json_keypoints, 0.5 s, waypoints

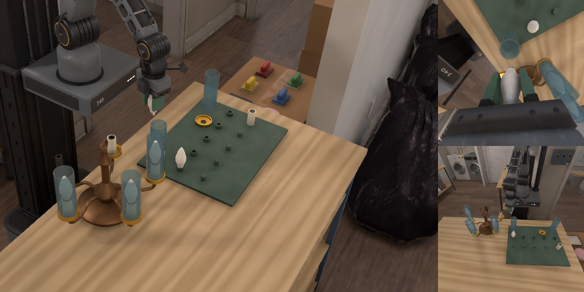R 421 -93 253, 0 1 -100, 96 -28 0, 33. Base. Camera 1191 -1239 1259, -33 69 -64, 87 49 9
{"arm": {"points": [420.3, -93.5, 372.9, 395.6, -85.3, 252.9, 445.9, -100.2, 253.0]}, "base": [0.0, 0.0, 0.000]}

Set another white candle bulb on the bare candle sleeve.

{"arm": {"points": [351.3, -178.4, 359.4, 328.6, -186.0, 239.3, 374.9, -170.3, 239.5]}}
